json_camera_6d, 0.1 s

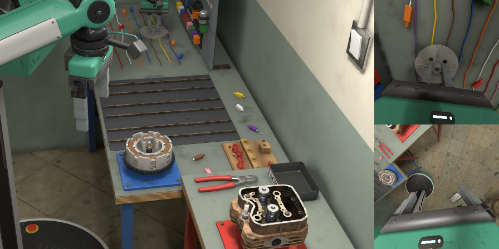R -175 -33 1163, -6 83 56, -20 54 -82, 110. L -136 -398 2561, -5 82 56, -100 0 -9, 23. Base. Camera 1138, 5 -83 -56
{"right": {"position": [-0.175, -0.033, 1.163], "rotation": [0.978, 0.158, -0.134, -0.199, 0.542, -0.816], "gripper": 0.110}, "left": {"position": [-0.136, -0.398, 2.561], "rotation": [0.073, 0.565, -0.822, -0.996, 0.000, -0.089], "gripper": 0.023}, "base": [0.000, 0.000, 0.000]}

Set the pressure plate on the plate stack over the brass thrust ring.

{"right": {"position": [-0.175, -0.033, 1.163], "rotation": [0.978, 0.157, -0.134, -0.199, 0.543, -0.816], "gripper": 0.110}, "left": {"position": [-0.135, -0.403, 2.556], "rotation": [0.072, 0.564, -0.822, -0.996, 0.002, -0.086], "gripper": 0.014}, "base": [0.000, 0.000, 0.000]}
